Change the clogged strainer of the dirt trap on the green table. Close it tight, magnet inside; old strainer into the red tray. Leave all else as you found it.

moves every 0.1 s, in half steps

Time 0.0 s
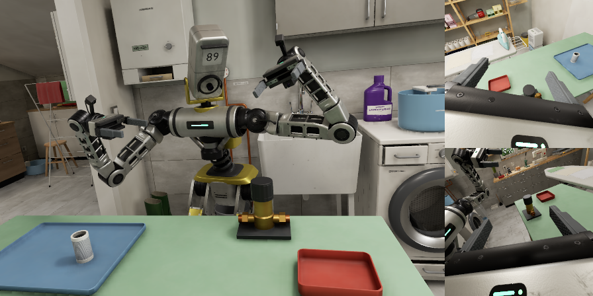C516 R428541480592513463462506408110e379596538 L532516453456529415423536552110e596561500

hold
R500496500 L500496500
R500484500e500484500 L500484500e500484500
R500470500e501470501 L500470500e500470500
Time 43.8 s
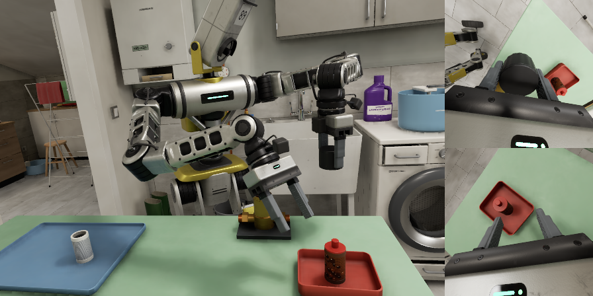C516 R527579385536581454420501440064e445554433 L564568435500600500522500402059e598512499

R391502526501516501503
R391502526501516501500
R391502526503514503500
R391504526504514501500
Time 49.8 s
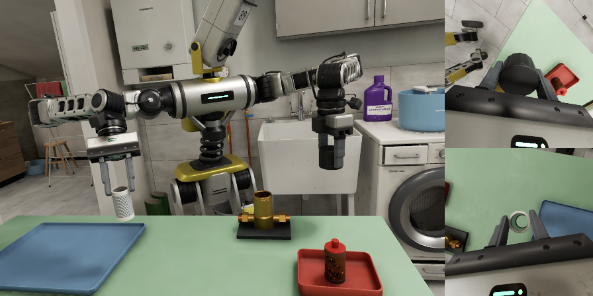C516 R439563404515585450404500471039e369526469 L564568436500600500522500402059e598512499

R564500497500490500500
R592500500500484500500
R610500504499482501500
R612500511499482501500
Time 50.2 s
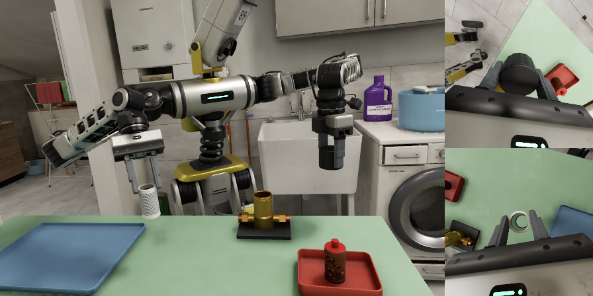C516 R456563404520585451408500462039e385550453 L564568435500600500522500402059e598512499

R611500520500480500500
R609500525500480497500
R606500531500480497500e575500454
R603498537500480500500e564476454
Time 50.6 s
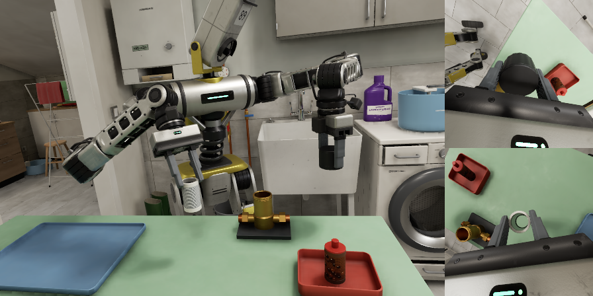C516 R479563409527585454414500449039e403555441 L564568435500600500522500402059e598512499

R600498542500480500500e570482460
R598500549501480499500e574490467
R593502558501478499500e571486473
R588500565500476500500e572488477
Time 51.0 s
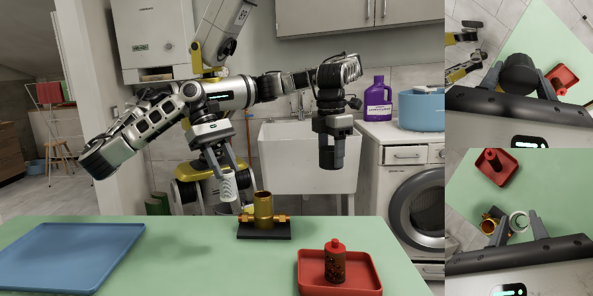C516 R500563419533585459423500437039e419551433 L564568435500600500522500402059e598512499

R584502572499474499500e570490482
R581506572500474497500e564484485
R567514552501478499500e551490492
R551520526501486501500
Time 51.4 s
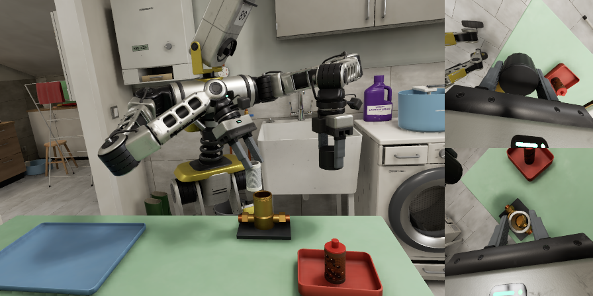C516 R516564433540585465435500424039e432548430 L564568436500600500522500402059e598512499

R530516507500492500500
R513506502
hold
hold
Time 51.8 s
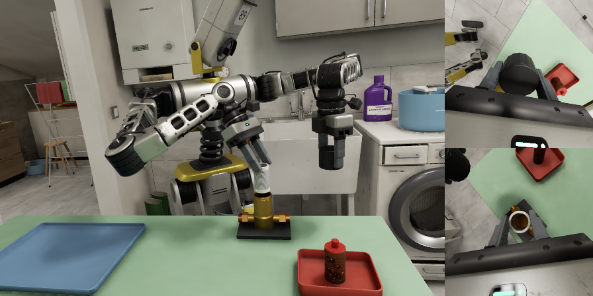C516 R520566434541585467438500422039e435549431 L564568435500600500522500402059e598512499

R497504500
R497508500
R497514500
R500518500
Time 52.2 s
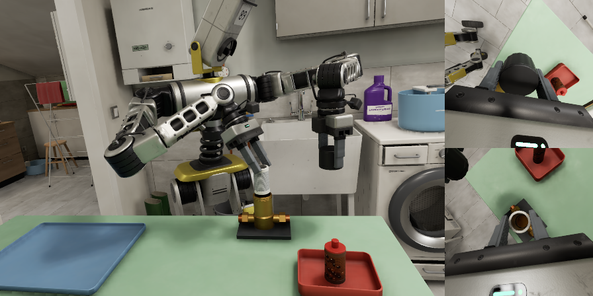C516 R520568434541585467438500422039e435550431 L564568436500600500522500402059e598512499

R500518500
R500512500
R500506500
hold
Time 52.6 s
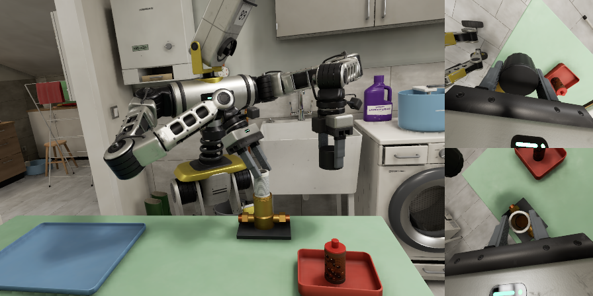C516 R520571434541585467438500422039e434551432 L564568435500600500522500402059e598512499

hold
hold
R500508500
R500520500
R499534501
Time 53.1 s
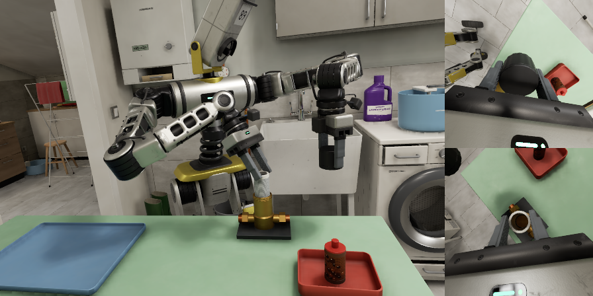C516 R520573434541585467438500422039e433552432 L564568436500600500522500402059e598512499

R499542501
R500542500
R500538500
R500526500
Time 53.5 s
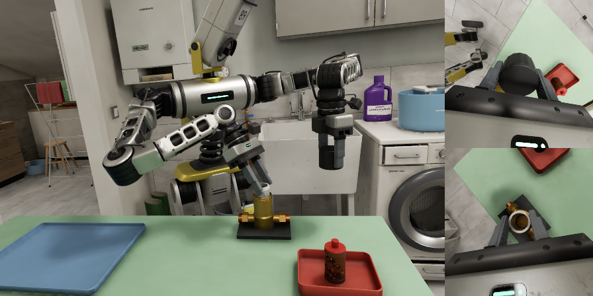C516 R520581434541585467438500422039e431557434 L564568435500600500522500402059e598512499

R500514500
R500504500
R500502500
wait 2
R500502500500500500524
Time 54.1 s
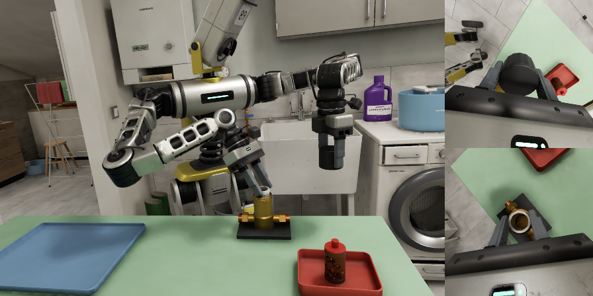C516 R520583434541585467438500422039e431557434 L564568436500600500522500402059e598512499

hold
hold
R500500500
R500490500
R500472500
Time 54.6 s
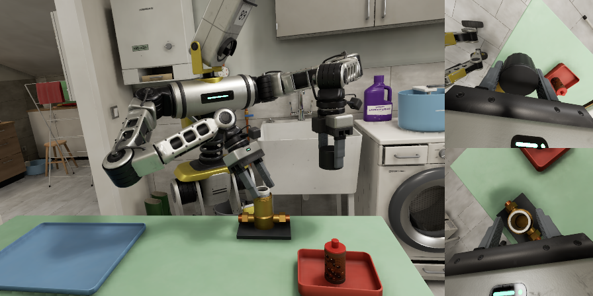C516 R520583434541585467438500422063e431557434 L564568435500600500522500402059e598512499

R509460486500502500500
R522462459500504500500
R536474428499506499500
R546486410497506497500
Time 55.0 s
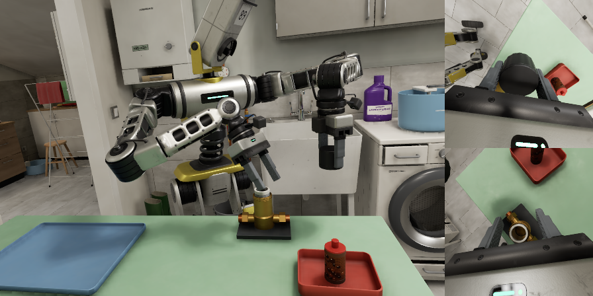C516 R524576426541585465436500423063e435553432 L564568436500600500522500402059e598512499

R551494400497508497500
R554496397496508496500
R554498397496508496500
R552498396496508496500
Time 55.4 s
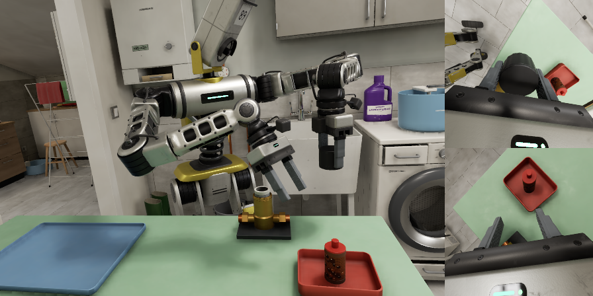C516 R536575405540583462432500427063e444549431 L564568435500600500522500402059e598512499

R551504397496508496500
R552510399496508496500
R543518413496506496500
R532526438497506497500
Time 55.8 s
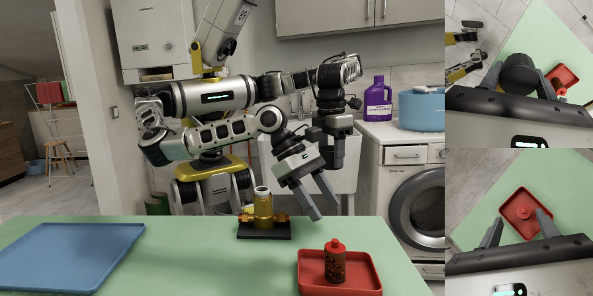C516 R546577385540582458428500431063e458545433 L564568435500600500522500402059e598512499

R516526465
R506514486
R501504496
hold
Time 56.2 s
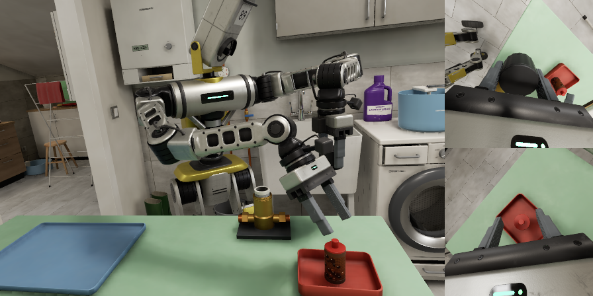C516 R548580380540581457427500432063e462545434 L564568435500600500522500402059e598512499

R500500500
R500504500499500499491
R500514500
R500528500500500500485
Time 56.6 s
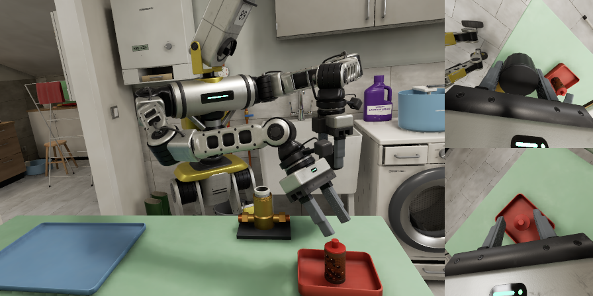C516 R548582380540581457427500432046e461546434 L564568435500600500522500402059e598512499

R500538500
R500540500
R500530500
R501518499
